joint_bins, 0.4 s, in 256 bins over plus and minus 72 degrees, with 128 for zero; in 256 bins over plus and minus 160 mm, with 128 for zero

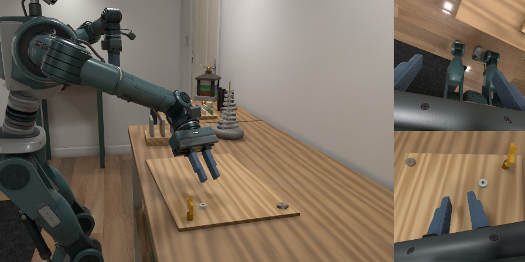R joints 75 88 -98 105 -142 79 110, 376 -615 65, 14 -69 -71, -98 -20 0, 26. L joints 102 51 -76 131 -69 102 -97, 309 170 250, 0 0 -100, 0 -100 0, 110. Torso joints 414. Base. Camera 19 -1359 387, 39 89 -25, 92 -39 2

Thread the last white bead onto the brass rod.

122 134 125 121 127 117 130 61 128 128 128 128 128 128 128 255 128 128 128 128
